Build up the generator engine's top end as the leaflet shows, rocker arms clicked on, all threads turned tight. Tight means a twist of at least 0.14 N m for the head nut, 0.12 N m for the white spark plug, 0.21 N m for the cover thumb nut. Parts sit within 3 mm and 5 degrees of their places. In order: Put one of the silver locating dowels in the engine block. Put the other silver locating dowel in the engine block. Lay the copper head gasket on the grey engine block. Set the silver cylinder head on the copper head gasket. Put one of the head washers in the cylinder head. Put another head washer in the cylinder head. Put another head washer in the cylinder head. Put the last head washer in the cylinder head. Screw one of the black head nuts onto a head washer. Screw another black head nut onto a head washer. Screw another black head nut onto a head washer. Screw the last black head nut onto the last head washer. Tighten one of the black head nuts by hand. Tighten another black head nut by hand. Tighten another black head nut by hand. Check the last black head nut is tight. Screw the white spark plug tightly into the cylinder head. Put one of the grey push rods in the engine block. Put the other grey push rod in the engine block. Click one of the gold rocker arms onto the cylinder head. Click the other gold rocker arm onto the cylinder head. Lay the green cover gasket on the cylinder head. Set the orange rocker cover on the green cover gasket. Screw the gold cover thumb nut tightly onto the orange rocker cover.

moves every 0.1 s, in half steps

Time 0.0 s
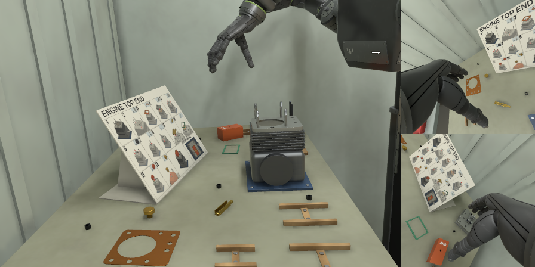C516 R530524593500600500402500478081t513490603i518589604m503590605r489590602l476588586e614472642 L520521467500600500597500522081t513510603i518411604m503410605r489410602l476412586e595468416

R502498499 L502498499
R503502497500498500500
R506512493501490496500e491514504
R510530486502474492500e483536510
R514552473503454488500e471562515
R519572453503430488500e458588515 L502500499
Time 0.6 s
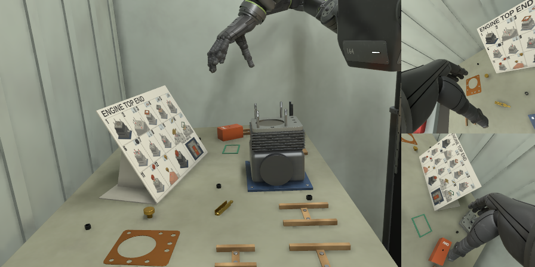C516 R531528591504600501406504467081t513490603i518589604m503590605r489590602l476588586e612476643 L520521467500600500597500522081t513510603i518411604m503410605r489410602l476412586e595468417

R523586432501410488500e440600508
R527588412498394491500e429608503
R528584398494386498500
R531572390492386506500
R529558396489396509500e425584477
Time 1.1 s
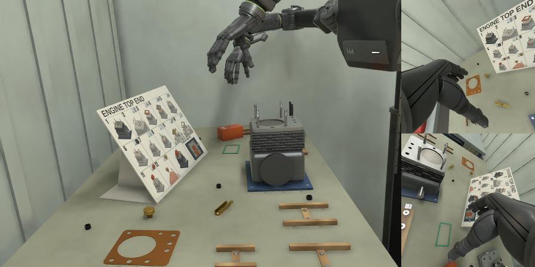C516 R536545575506600504449507414081t513490603i518589604m503590605r489590602l476588586e599496643 L520521467500600500597500522081t513510603i518411604m503410605r489410602l476412586e595468417

R525540411489414511500e437564474
R518524436491440510500
R512512464495466505500
hold
hold
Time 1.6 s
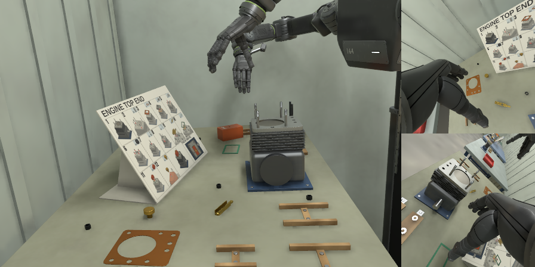C516 R539551563501600500487500401081t513490603i518589604m503590605r489590602l476588586e591504640 L520521467500600500597500522081t513510603i518411604m503410605r489410602l476412586e595468416

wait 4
R502498499
R505498497
hold
hold
hold
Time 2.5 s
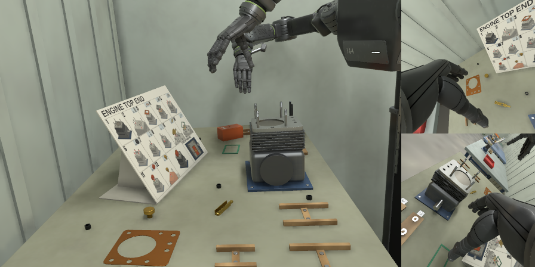C516 R539551562501600500487500401081t513490603i518589604m503590605r489590602l476588586e590504639 L520521467500600500597500522081t513510603i518411604m503410605r489410602l476412586e595468416

hold
L508500494
L519506483504502499500e512520478
L537512463507504496500e532540451
L556520439512506495500e554568426
L578522414511506497500e582586409
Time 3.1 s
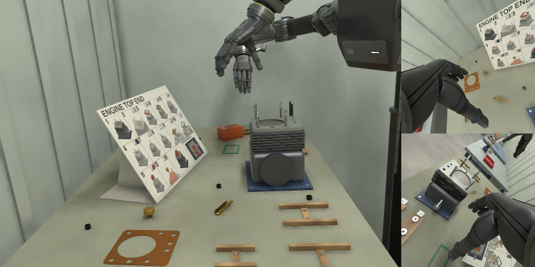C516 R539551563501600500487500401081t513490603i518589604m503590605r489590602l476588586e590504640 L525523461502600504598497520081t513510603i518411604m503410605r489410602l476412586e599473410

L596524394e610592402
L610524381504500501500e633590408
L617520377497498503500e646582424
R502498501 L615516385493496502500e645568443
L604510402489494503500e629552461
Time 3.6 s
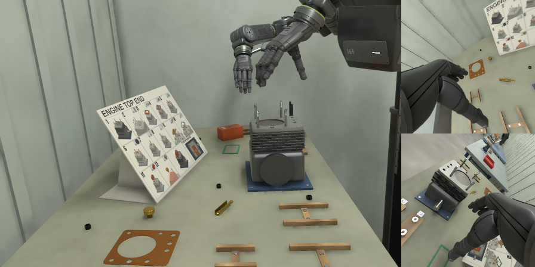C516 R540550562501600500487500401081t513490603i518589604m503590605r489590602l476588586e590504640 L547527439500600505598499520081t513510603i518411604m503410605r489410602l476412586e625490393

L580506429487494501500
L552504456
hold
L510500493
hold
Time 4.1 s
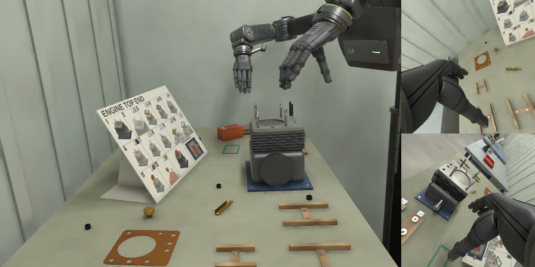C516 R539550562501600500487500401081t513490603i518589604m503590605r489590602l476588586e590504639 L555528432500600500597500522081t513510603i518411604m503410605r489410602l476412586e638494390

hold
hold
hold
hold
L504498501
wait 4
Rm500499500
Ri498500500m500487500r500493501l500499501
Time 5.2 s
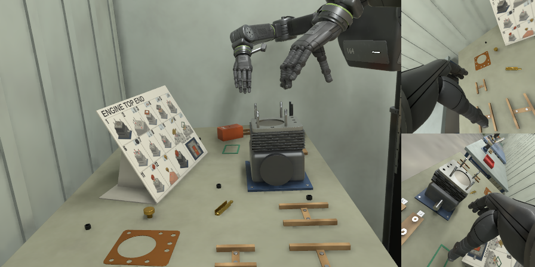C516 R539550562501600500487500401081t513490603i518589604m503589605r489590602l476588586e590504639 L555528432500600500597500522081t513510603i518411604m503410605r489410602l476412586e638494390

Ri497500500m500460488r500468497l501483506
Ri496500500m501454471r501447475l505456499
Ri497500500m502464460r502455458l506447476
Rm502485469r501477462l504465460
Rr501495479l502487468
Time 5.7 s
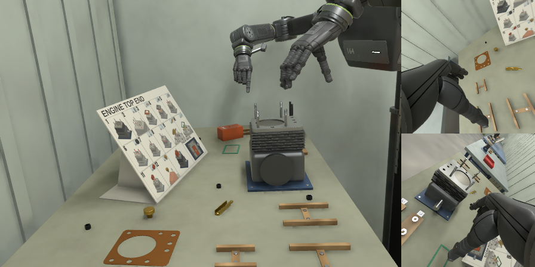C516 R539550562501600500487500401061t513490603i513589604m505537565r491534562l482531559e590504639 L555528432500600500597500522081t513510603i518411604m503410605r489410602l476412586e638494390

Rl500500485
Rl501500497
R507500496499496502500t500505501i500495501r500501496l500501497
R513504489499488502500t500511501i500490501
R528510475499476502500t500512501i500488501
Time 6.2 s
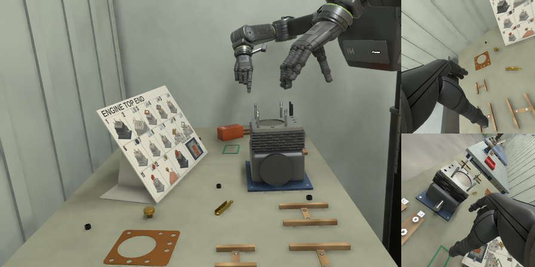C516 R540551561500600500491500400049t513497605i513581605m505537563r492534556l482533550e590504639 L555528432500600500597500522081t513510603i518411604m503410605r489410602l476412586e638494390

R545518458500462500500t500513500i500487500
R559526444500450500500t500512500i500487500
R571532432500440500500t500512500i500487500
R579534424500432500500t500513500i500488500
R582536421500428500500t500511500i500489500e440558448
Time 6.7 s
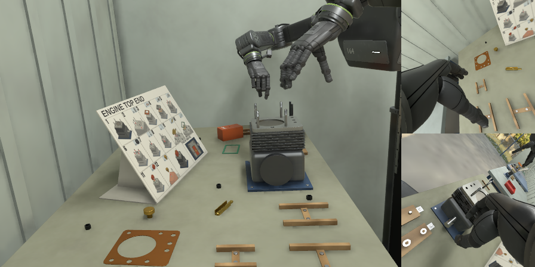C516 R553557550500600500528500404021t513515605i513561605m505537563r492534555l482533550e584512635 L555528432500600500597500522081t513510603i518411604m503410605r489410602l476412586e638494390

R585536420500426500500t500508500i500495500
R585534420500428500500t500502500i500496500e432552431
R582534421500430500500t500503500e429538428
R576532428500434500500t500505499i500494499m500500499e427520426
R564526441500444500500t501518495i502482494m500500497r500500498l500500498e436508432
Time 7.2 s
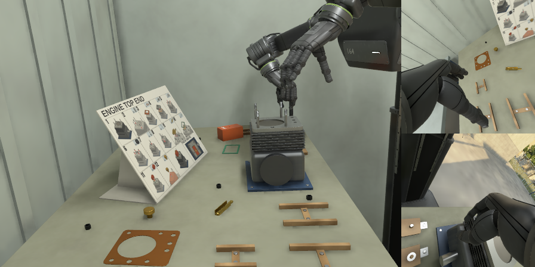C516 R569564534500600500569500428009t513523604i513554605m505537562r492534555l482533550e571521621 L555528432500600500597500522081t513510603i518411604m503410605r489410602l476412586e638494390

R550520456500458500500t500503499i500497499m500499500r500499500l501500500e450502447
R533512472500474500500t500497501i499506501m500500501
R518506486498486499500r500500501l500500501
hold
hold
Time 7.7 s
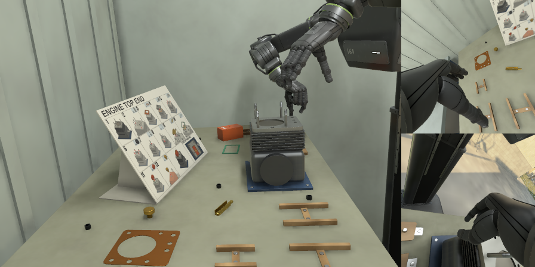C516 R574566529500600500580500440009t513524604i513555605m506537563r492534556l482533550e564522614 L555528431500600500597500522081t513510603i518411604m503410605r489410602l476412586e638494390

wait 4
R501500502
hold
hold
B500501497
B501503488
B503507476
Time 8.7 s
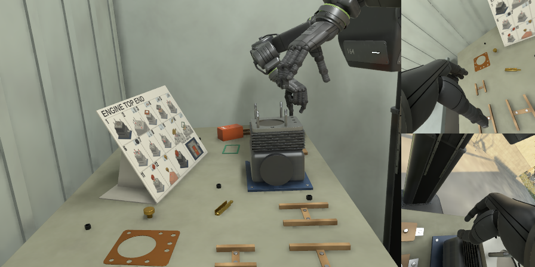C516 R574566530500600500578500438010t513523604i513556605m506537563r492534556l482533550e566522615 L553528433500600500598500520081t513510603i518411604m503410605r489410602l476412586e636494390

B505511463
B506514451
B507517441
B508519434
B509520428
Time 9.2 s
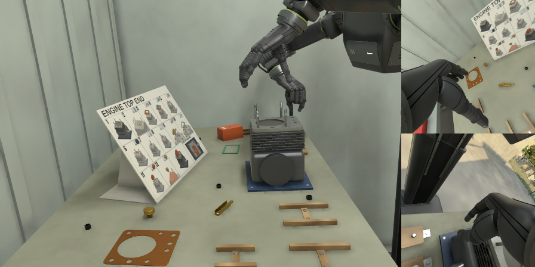C516 R575566536500600500566500425010t513523604i513556605m506537563r492534556l482533550e583522621 L537528444500600500600500502081t513510603i518411604m503410605r489410602l476412586e609494387

B509521425
B510522424
B510521425
B509520428
B508518434
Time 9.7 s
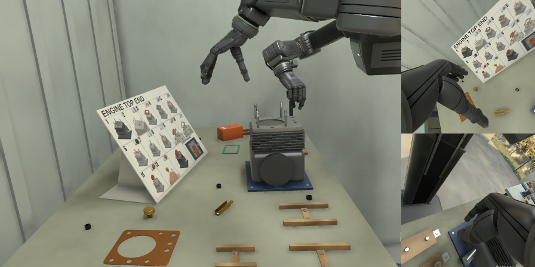C516 R578566545500600500540500408010t513523604i513556605m506537563r492534556l482533550e609522624 L514528469500600500596500472081t513510603i518411604m503410605r489410602l476412586e570494392

B507516443
B506514453
B504511464
B502507475
B501503488
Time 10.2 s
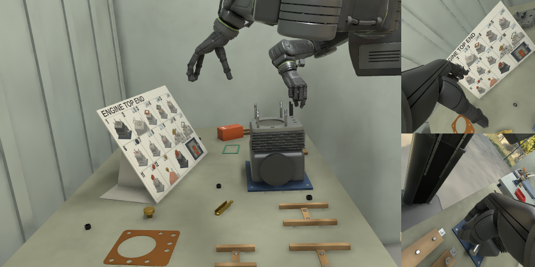C516 R581566549500600500526500404010t513523604i513556605m506537563r492534556l482533550e625522622 L507528482500600500591500458081t513510603i518411604m503410605r489410602l476412586e548494399

hold
hold
hold
hold
R502516499e499496502
R502536501e496498499
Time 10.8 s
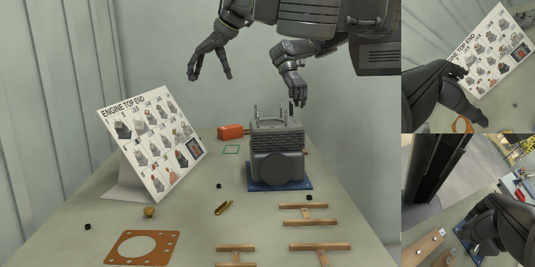C516 R581566549500600500526500404010t513523604i513556605m506537563r492534556l482533550e625522622 L507528483500600500591500458081t513510603i518411604m503410605r489410602l476412586e548494400

R502570501e497512495
R502598501e497530487
R502618501
R502622501
R504604501
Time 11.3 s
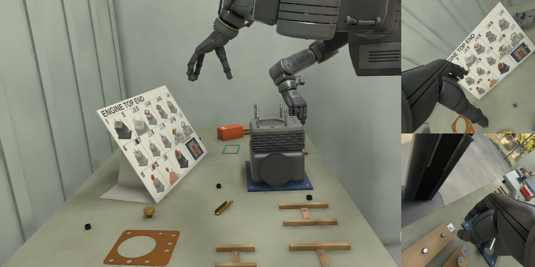C516 R581585549500600499526499404010t513523604i513556605m506537563r492534556l482533550e625527620 L507528483500600500591500458081t513510603i518411604m503410605r489410602l476412586e548494400

R504578501
R504546501
hold
hold
hold
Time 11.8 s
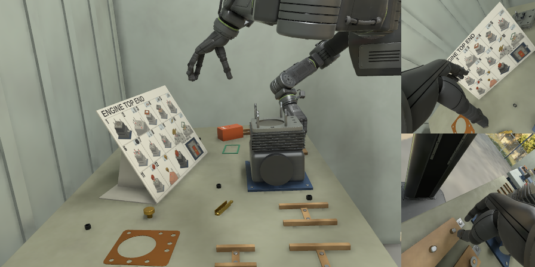C516 R581595549500600500527500404010t513523604i513556605m506537563r492534556l482533550e626531618 L507528483500600500591500458081t513510603i518411604m503410605r489410602l476412586e548494400

hold
R502512501
R502526501
R502540501502498501500
R502548501
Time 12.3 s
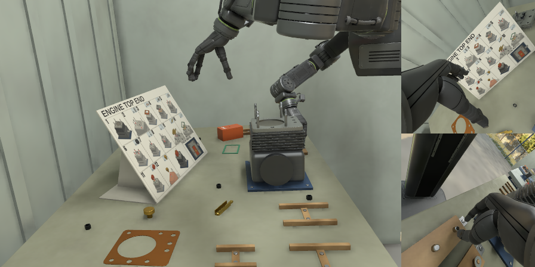C516 R581600549500600500527500404010t513523604i513556605m506537563r492534556l482533550e626533617 L507528483500600500591500458081t513510603i518411604m503410605r489410602l476412586e548494400

R502544501
R502536501
R502522501
R502512501
hold
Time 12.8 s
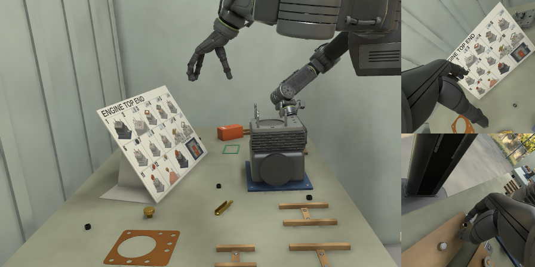C516 R581605549500600500527500404010t513523604i513556605m506537563r492534556l482533550e625536615 L507528483500600500591500458081t513510603i518411604m503410605r489410602l476412586e548494400

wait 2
Rt499505500i500497501
hold
Ri500496500
Rt500505500i500493500
Ri501493500
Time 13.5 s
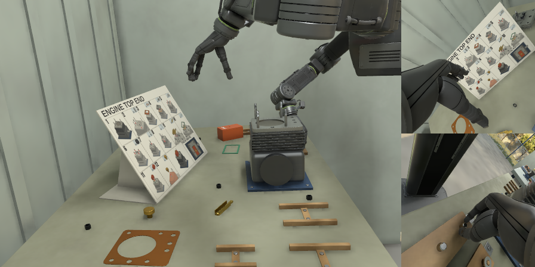C516 R581605549500600500527500404004t512529605i513553606m506537563r492534556l482533550e625536615 L507528483500600500591500458081t513510603i518411604m503410605r489410602l476412586e548494400

Rt500504500i501493500
Rt500499500i501491499
Rt500503499i501493498
Rt501508497i502490496m500500498r500500498l500500499
Rt501510497i502491496m500500497l501500498
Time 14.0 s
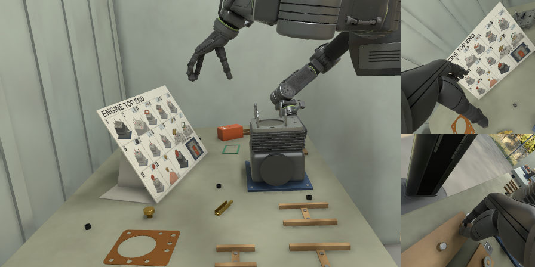C516 R581605549500600500527500404001t512529605i513548607m506537562r492534555l482533550e625536615 L507528483500600500591500458081t513510603i518411604m503410605r489410602l476412586e548494400

Rr500500497
Rm500500497l501500498
Rt501508498r500500498l500500498
Rm500500497r500500498l500500498
hold
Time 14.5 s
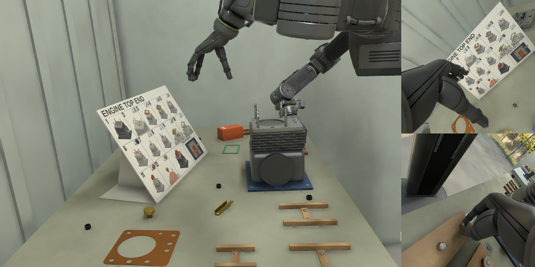C516 R581605549500600500527500404000t512531605i514548606m506537558r492533552l482533547e625536615 L507528483500600500591500458081t513510603i518411604m503410605r489410602l476412586e548494400

R502494501m500500497r500500498l500501498
R502480501
R501456496500502500500
R499428489t502508497m500500499r500501499l500501499
R495400482
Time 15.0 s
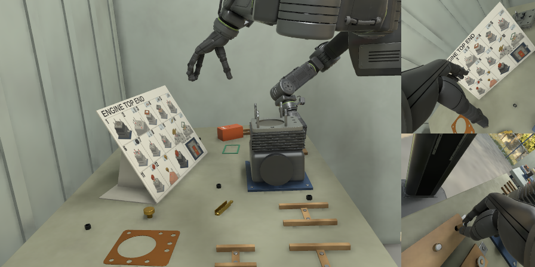C516 R581600549500600500527501404000t512530605i514548606m506537555r492534550l482534545e625534616 L507528483500600500591500458081t513510603i518411604m503410605r489410602l476412586e548494400

R490376475500504500500
R490360470
R490350468501504498500r500501499
R490348468501504498500e456446509
R490350468499504498500e450430509
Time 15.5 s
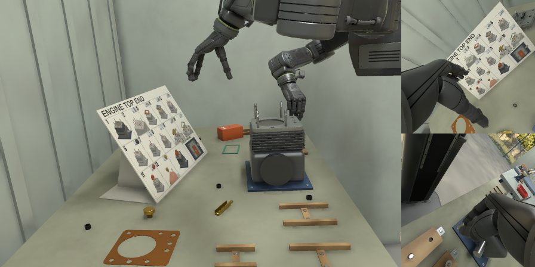C516 R579573543500600501524501403000t513530604i514548606m506537554r492535549l482535544e620525619 L507528483500600500591500458081t513510603i518411604m503410605r489410602l476412586e548494400

R489368466498504499500e447430504
R486394461498506499500
R481428443500508500500
R469460419500512500500
R459490399500514500500
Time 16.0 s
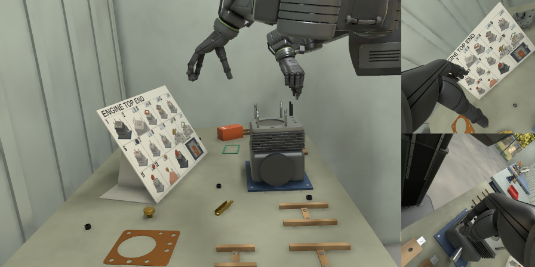C516 R575553534500600501520501402000t513530604i514548606m506537554r492535548l482535544e608516617 L507528483500600500591500458081t513510603i518411604m503410605r489410602l476412586e548494400

R456514390498516499500
R461524400498514499500
R470526421
R481520449499508502500
R491512473t503508498i501492498
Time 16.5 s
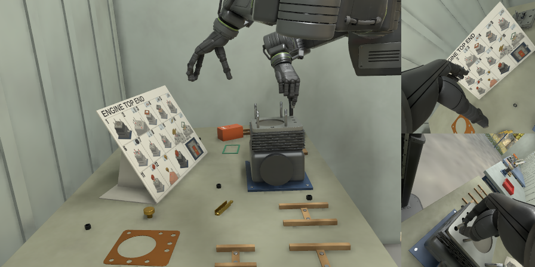C516 R567557516501600501511501401000t513530604i514548606m506537554r492535548l482535544e593520605 L507528482500600500591500458081t513510603i518411604m503410605r489410602l476412586e548494400

hold
hold
hold
hold
R503504503493500502500
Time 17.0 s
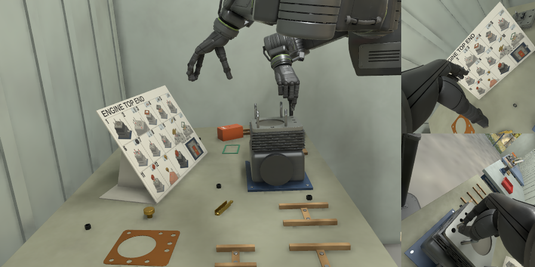C516 R567557514500600501510501401000t514531604i514549606m506537554r492535548l482535544e593520604 L507528483500600500591500458081t513510603i518411604m503410605r489410602l476412586e548494400

R503508505488500505500t500507498i500492497
R502514507486500506500t500505499i500494498m500500501r500500501e526516518
R502518507486500506500l500499501e527516516
R503522505490500506500t500506498m500500502r500500502
R501522502
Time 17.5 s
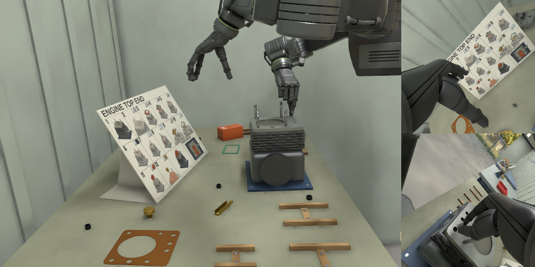C516 R567560515497600493510493401000t514530605i513549606m506537555r492535549l482534545e597523606 L507528483500600500591500458081t513510603i518411604m503410605r489410602l476412586e548494400

R502520501498500501500
R502516501
hold
hold
Rt499506498m500500501l501500501
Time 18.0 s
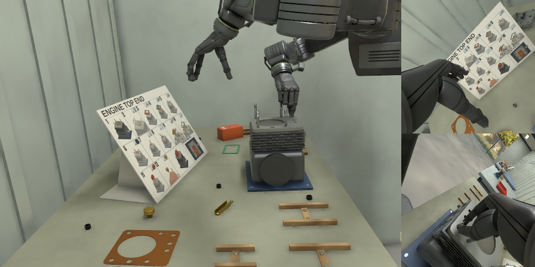C516 R566563515496600492510492401000t514530604i513549606m506537556r492535550l482534545e598525606 L507528483500600500591500458081t513510603i518411604m503410605r489410602l476412586e548494400

hold
hold
R502500499
hold
hold
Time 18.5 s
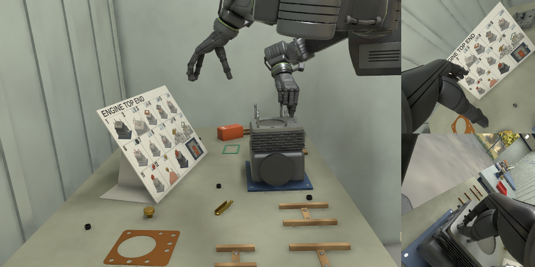C516 R566563515496600492510492401000t513530604i513549606m506537557r492535551l482534546e598525606 L507528483500600500591500458081t513510603i518411604m503410605r489410602l476412586e548494400

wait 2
Rt500503499i501497499
Rt501500500i500499500
Rt500499500i500501500
Rt500498500i500502500
Rt500498500i500502500
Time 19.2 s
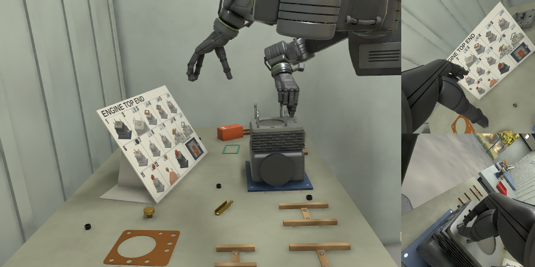C516 R566563515496600492510492401002t513529605i513550606m506537557r492535551l482534546e598525606 L507528483500600500591500458081t513510603i518411604m503410605r489410602l476412586e548494400

Rt500497500i499503500
Rt500494500i499506499m500500502r500500502l500500501
Rt499496500r500499503
Rr500498503l500500501
Ri500501500m500500502r500499503l500500501
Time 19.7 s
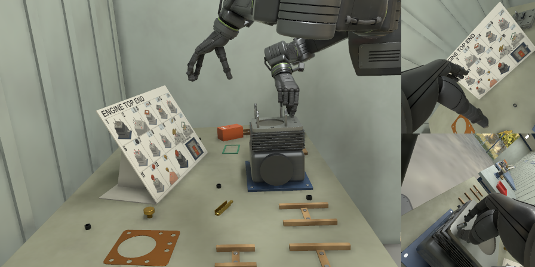C516 R566563515496600492510492401010t513524605i512556605m506537559r492534554l482534547e598525606 L507528483500600500591500458081t513510603i518411604m503410605r489410602l476412586e548494400

Rl500500501
Rl500500501
Rm499500501l500500501
Rl500500501
Rm500500501l500500501
Rl500500501
hold
R504492501502500499500m500500501l500499501
R504480499507500496500
R505470495512500495500
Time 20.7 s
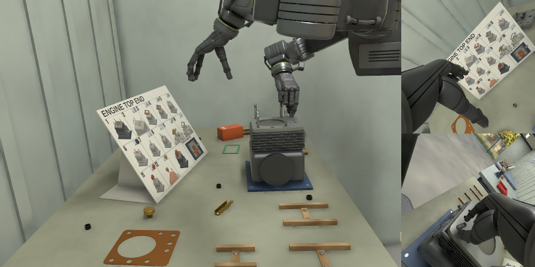C516 R567562515497600493510493401011t513523605i513556605m506537562r492534555l482533550e597524606 L507528483500600500591500458081t513510603i518411604m503410605r489410602l476412586e548494400

R505466489514500496500
R505474483512500495500
R505488476
R506500477
R504510485
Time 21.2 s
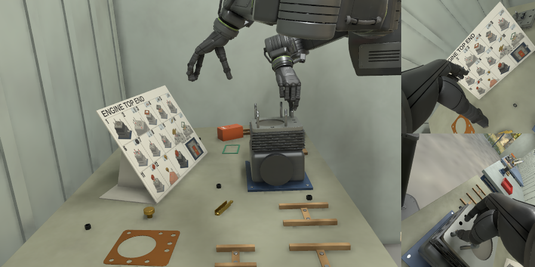C516 R567559511500600500510500401011t513523605i513556605m505537562r492534555l482533550e591521602 L507528482500600500591500458081t513510603i518411604m503410605r489410602l476412586e548494400

R504516493
R502518499
R502514501
hold
hold
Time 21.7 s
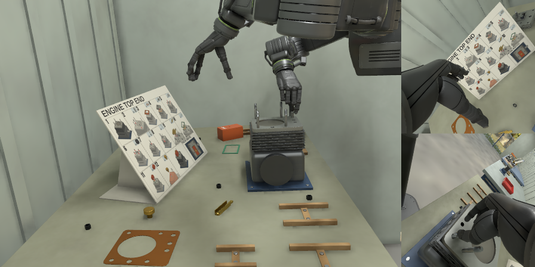C516 R567561510500600500510500400011t513523605i513556605m505537562r492534555l482533550e591522601 L507528483500600500591500458081t513510603i518411604m503410605r489410602l476412586e548494400

hold
R502508501t499500500
R502512501
hold
Rt499502500
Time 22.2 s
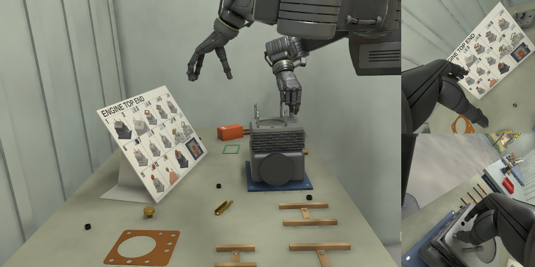C516 R567562510500600500510500400013t513521605i513556605m505537562r492534555l482533550e591523601 L507528483500600500591500458081t513510603i518411604m503410605r489410602l476412586e548494400

hold
Rt499504499
hold
Rt499505499
hold
R503510497t499506499
R503512497
Rt498507499
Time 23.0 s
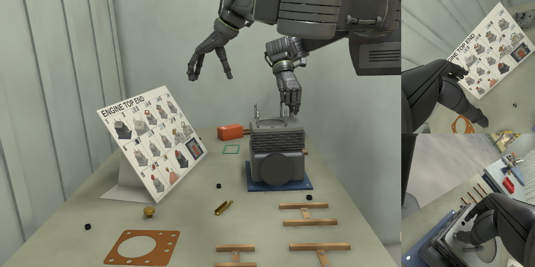C516 R567562510500600501510501400013t513521604i513556605m505537562r492534555l482533550e591523601 L507528483500600500591500458081t513510603i518411604m503410605r489410602l476412586e548494400

R503510497
Rt498507500
hold
hold
Rt499502500
R502504501t499501499
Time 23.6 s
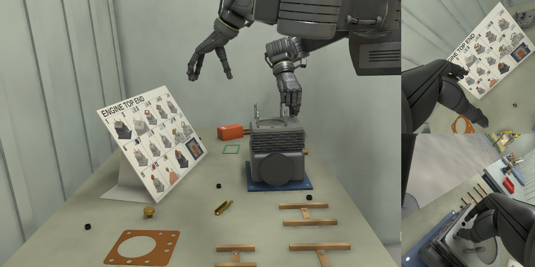C516 R567562510500600500510500400008t512526605i513556605m505537562r492534555l482533550e591523601 L507528483500600500591500458081t513510603i518411604m503410605r489410602l476412586e548494400

R502492501t499500499
R502476501
R505458505500498500500t499498500
R508448515t501497501
R516458540499496502500
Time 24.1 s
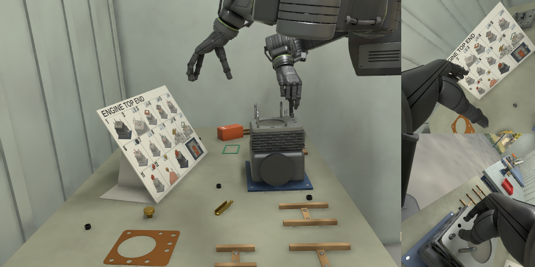C516 R568556511500600500511500401009t512524604i513556605m505537562r492534555l482533550e590521601 L507528482500600500591500458081t513510603i518411604m503410605r489410602l476412586e548494400

R523476567500494500500
R532490600500490500500
R538496623500488500500e598482581
R543498637500488500500e614480582
R544504639500486500500e619478573
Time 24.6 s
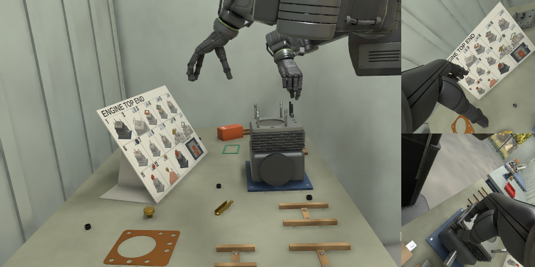C516 R573554532499600500517500401010t513523605i513556605m505537562r492534555l482533550e605517615 L507528483500600500591500458081t513510603i518411604m503410605r489410602l476412586e548494400

R541520621501488498500
R534544601501490498500
R527578580501492498500
R521610566
R519630559502494501500
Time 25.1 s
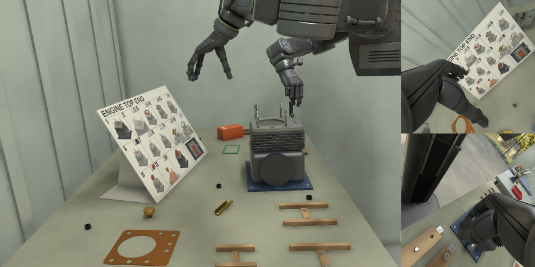C516 R579565550500600499523499403010t513523605i513556605m505537562r492534555l482533550e624518623 L507528483500600500591500458081t513510603i518411604m503410605r489410602l476412586e548494400

R520640555
R518634553502494501500
R518622547e522530494
R515596537
R511570526
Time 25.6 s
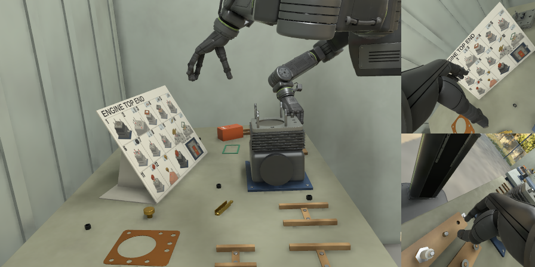C516 R582592560501600499526499403010t513523605i513556605m505537562r492534555l482533550e630526622 L507528483500600500591500458081t513510603i518411604m503410605r489410602l476412586e548494400

R508540515501498502500
hold
R501506502
hold
hold
hold
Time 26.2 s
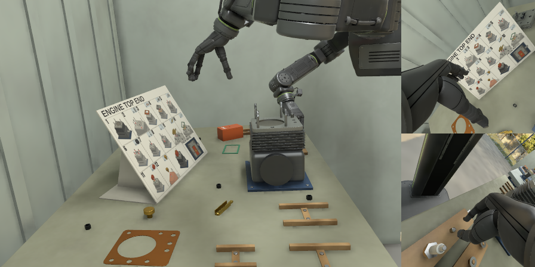C516 R582595562500600500527500404010t513523605i513556605m505537562r492534555l482533550e631527621 L507528483500600500591500458081t513510603i518411604m503410605r489410602l476412586e548494400

R502512501
R504524501
R504538501
R504546499
R504544499
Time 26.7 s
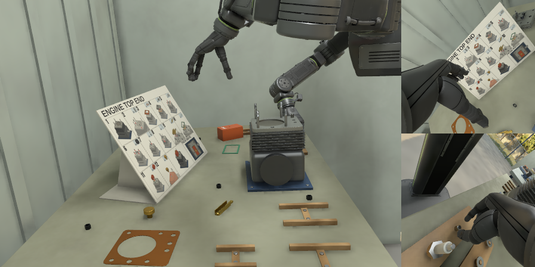C516 R582601562500600500527500404010t513523605i513556605m505537562r492534555l482533550e631529620 L507528483500600500591500458081t513510603i518411604m503410605r489410602l476412586e548494400

R502536501
R502524501
hold
hold
hold
Rt500504500i500497500
